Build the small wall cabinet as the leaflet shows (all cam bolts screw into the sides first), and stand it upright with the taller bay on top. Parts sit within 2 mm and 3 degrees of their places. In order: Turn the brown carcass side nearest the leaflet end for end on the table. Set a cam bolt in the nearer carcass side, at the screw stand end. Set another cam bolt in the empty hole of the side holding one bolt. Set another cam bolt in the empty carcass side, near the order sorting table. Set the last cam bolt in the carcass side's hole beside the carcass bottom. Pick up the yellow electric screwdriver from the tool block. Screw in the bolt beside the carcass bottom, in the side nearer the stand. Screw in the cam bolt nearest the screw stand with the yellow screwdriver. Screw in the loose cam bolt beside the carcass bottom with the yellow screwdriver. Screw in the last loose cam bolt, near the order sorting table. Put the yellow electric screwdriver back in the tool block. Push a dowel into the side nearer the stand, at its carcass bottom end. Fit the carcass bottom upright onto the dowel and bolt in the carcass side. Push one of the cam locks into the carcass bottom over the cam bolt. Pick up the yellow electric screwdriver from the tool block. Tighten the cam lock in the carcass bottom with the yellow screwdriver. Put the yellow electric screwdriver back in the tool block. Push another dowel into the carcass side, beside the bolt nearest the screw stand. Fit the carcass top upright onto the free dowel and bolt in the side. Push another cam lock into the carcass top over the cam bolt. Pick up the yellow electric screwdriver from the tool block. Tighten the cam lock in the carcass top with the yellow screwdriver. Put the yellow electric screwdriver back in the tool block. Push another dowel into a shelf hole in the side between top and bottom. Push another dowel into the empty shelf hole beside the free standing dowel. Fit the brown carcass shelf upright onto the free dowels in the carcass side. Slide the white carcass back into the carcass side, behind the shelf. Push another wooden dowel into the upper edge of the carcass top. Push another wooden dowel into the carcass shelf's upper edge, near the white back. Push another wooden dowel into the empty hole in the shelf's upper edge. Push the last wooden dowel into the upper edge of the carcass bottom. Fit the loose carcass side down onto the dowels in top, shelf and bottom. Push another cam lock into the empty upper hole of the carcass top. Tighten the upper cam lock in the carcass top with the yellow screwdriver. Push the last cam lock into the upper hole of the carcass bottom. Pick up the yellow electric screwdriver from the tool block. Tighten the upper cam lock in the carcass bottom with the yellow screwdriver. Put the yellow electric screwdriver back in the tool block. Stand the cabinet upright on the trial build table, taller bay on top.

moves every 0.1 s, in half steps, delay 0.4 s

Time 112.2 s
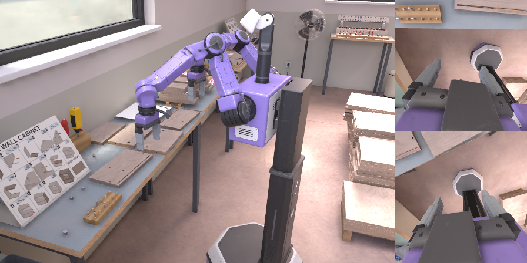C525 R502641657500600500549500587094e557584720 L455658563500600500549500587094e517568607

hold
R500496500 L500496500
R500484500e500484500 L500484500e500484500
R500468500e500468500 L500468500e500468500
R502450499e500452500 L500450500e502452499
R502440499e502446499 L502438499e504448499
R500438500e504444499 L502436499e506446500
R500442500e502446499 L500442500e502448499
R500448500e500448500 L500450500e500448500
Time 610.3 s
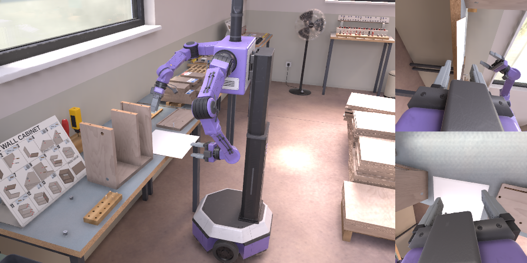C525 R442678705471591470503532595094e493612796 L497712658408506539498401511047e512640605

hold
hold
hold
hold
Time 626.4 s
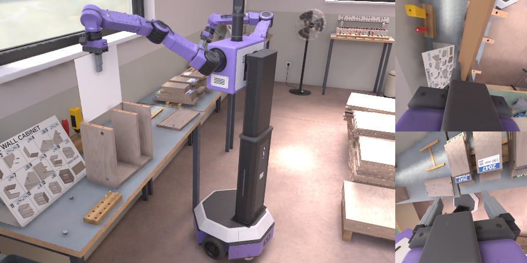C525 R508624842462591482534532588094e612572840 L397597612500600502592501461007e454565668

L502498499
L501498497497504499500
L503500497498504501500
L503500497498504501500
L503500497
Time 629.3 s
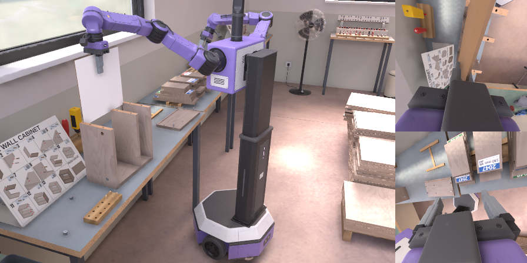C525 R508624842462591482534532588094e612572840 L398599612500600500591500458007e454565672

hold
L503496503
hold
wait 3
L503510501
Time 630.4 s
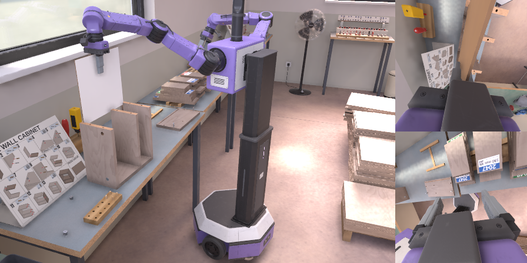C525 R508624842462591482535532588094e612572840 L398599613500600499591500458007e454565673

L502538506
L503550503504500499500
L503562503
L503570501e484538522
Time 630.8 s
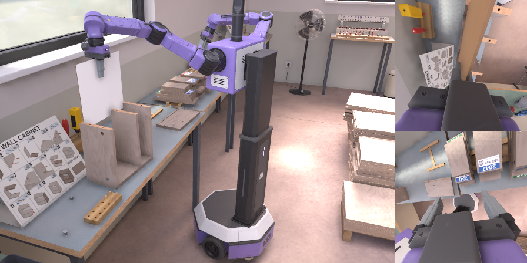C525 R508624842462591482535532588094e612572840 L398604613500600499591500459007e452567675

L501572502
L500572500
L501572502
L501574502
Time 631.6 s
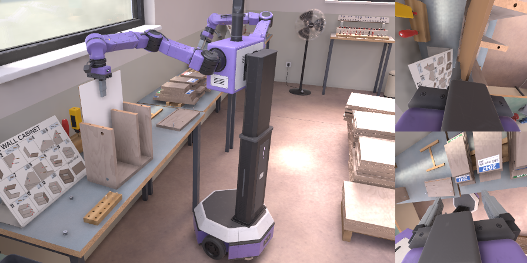C525 R508624842462591482535532588094e612572840 L398627613500600501591500459007e447577681

L500574500
L501574502
L501572502
L500566500
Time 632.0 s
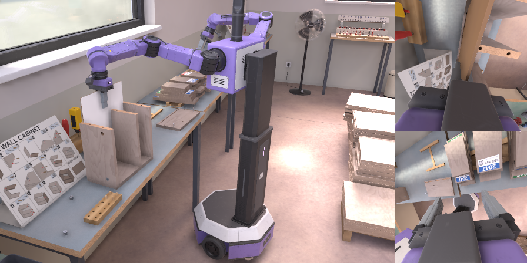C525 R508624842462591482534532588094e612572840 L398642613500600501591500459007e444587684

L500558500e497536503
L500544500
L500530500
L500522500
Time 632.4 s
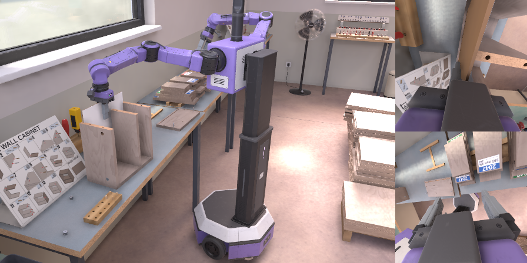C525 R508624842462591482534532588094e612572840 L398655613500600501591500459007e443592684

L501520502
L500520500
L500518500
L500512500
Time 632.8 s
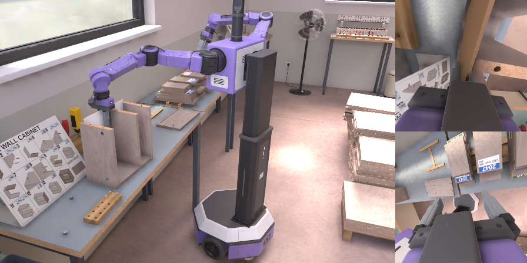C525 R508624842462591482534532588094e612572840 L398661613500600501591500459007e442597684

hold
hold
hold
hold
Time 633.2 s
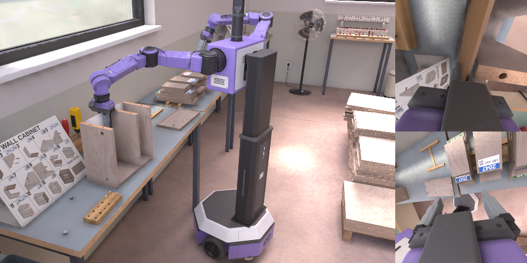C525 R508624842462591482534532588094e612572840 L398664613500600501591500459007e442598684

L501510502
L501512502
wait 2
L501506502
L501502502500500500535
L501500504
hold
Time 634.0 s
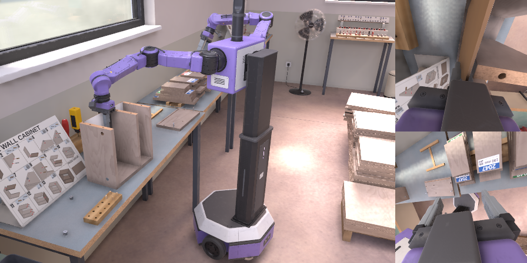C525 R509624842462591482534532588094e612572840 L399664613500600501591500459007e442598684

hold
L502498499
hold
hold
hold
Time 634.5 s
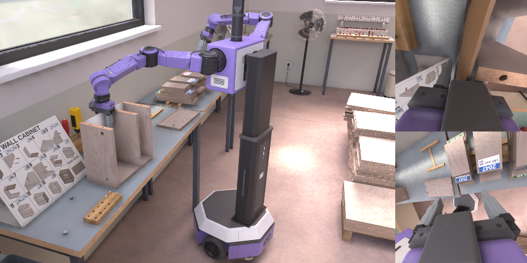C525 R508624842462591482535532588094e612572840 L399664614500600501591500458042e442598684

hold
hold
hold
hold
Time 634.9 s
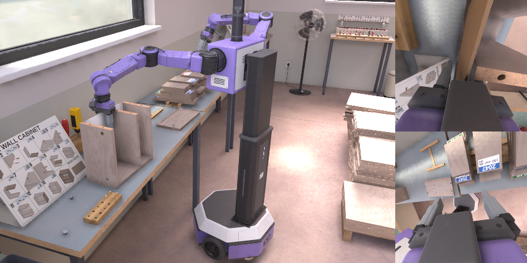C525 R508624842462591482535532588094e612572840 L399664614500600501591500458042e442598684

hold
L499500498
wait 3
L500466500
L502432499e505464503
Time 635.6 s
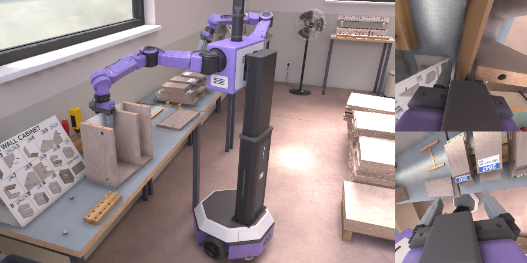C525 R508624842462591482534532588094e612572840 L399664614500600501591500459042e442598684

L503398501e508448504
L506388506e510444505
L519388526500498500500e515438527
L534396548502496499500e521442554
L554412579500492500500e529452592
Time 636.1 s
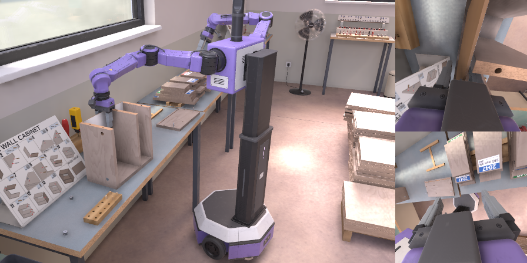C525 R508624842462591482535532588094e612572840 L398659613500600501591500459042e443595684

L568426602500490500500e541460615
L576442614499490498500e552468624
L575450613499490498500e559472615
L566462595e557478593
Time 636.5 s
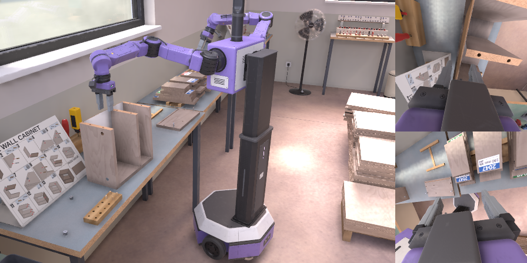C525 R508624842462591482535532588094e612572840 L401640617500600501591501460042e445585689

L549472570501494497500e547486569
L530486541
hold
hold
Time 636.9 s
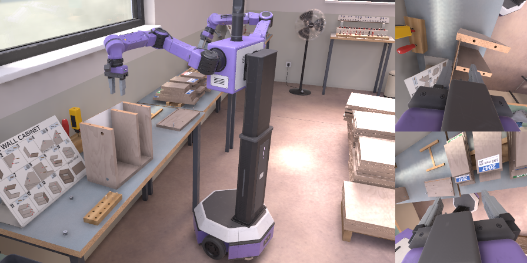C525 R508625842462591482535532588094e612572840 L413628635499600500594501465042e453579709

hold
hold
hold
B500500494
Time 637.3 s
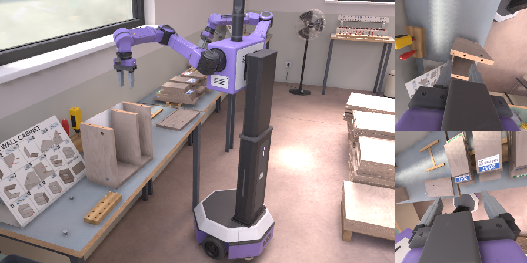C525 R509624842462591482534532588094e612572840 L420624645500600500595500467042e459577718

B500500485
B500500472
R503500501 L499500504 B500500461
B500500450
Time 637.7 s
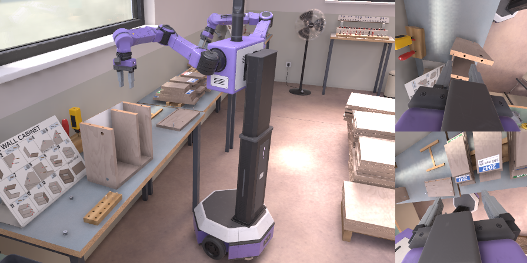C525 R508624842462591482535532588094e612572840 L420625645500600500595500467042e459577718

R505500503 B500500441
B500500433
L501500502 B500500427
R502500499 B500500422
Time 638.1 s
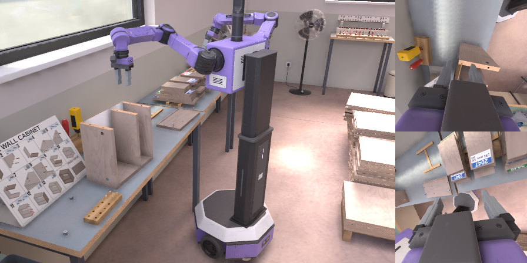C525 R519624846461591485542532585094e620572836 L413625657500600501591500459042e459577725

B500500419
B500500417
B500500417
B500500418
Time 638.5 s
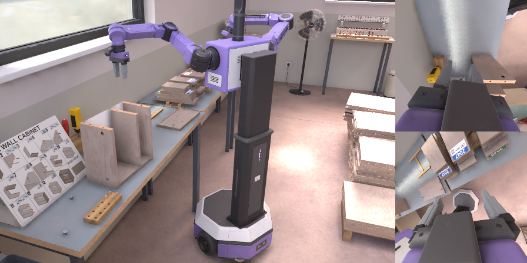C525 R545624853459591493558532575094e641572824 L404625689500600500582500442042e462577745

B500500422
B500500427
B500500434
B500500442
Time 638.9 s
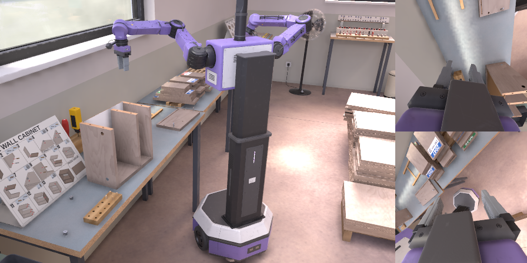C525 R577624854458591503574532559094e664572803 L402625728500600500566500425042e471577768

B500500451
L497500499 B500500461
L497500497 B500500472
R496500501 B500500484
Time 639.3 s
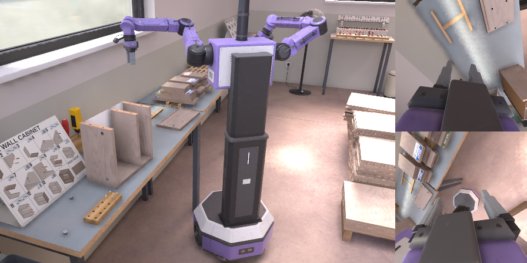C525 R604624848460591511584532543094e679572780 L407625761500600500549500413042e484577787

R494500502 L496500495 B498500494
B490500499
B478500501
B464500500
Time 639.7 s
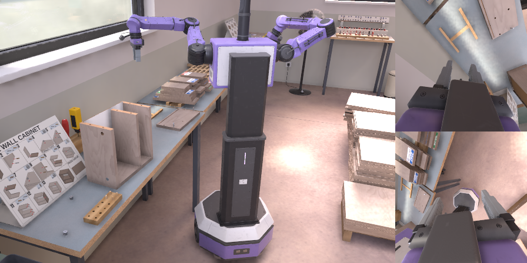C525 R618624843461591516588532534094e685572766 L412625777500600500540500408042e492577796

B452500500
B442500499
B436500500
B434500499
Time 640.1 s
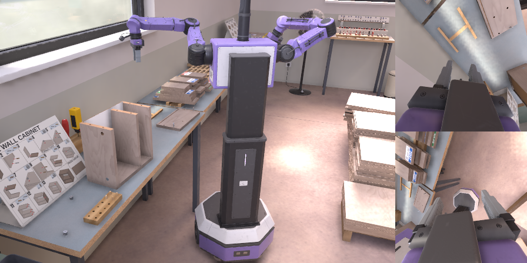C525 R618625837461591515589532533094e686572757 L412625770501600499539499408042e493577789

B435500499
B438500499
R501500502 B444500500
B453500500
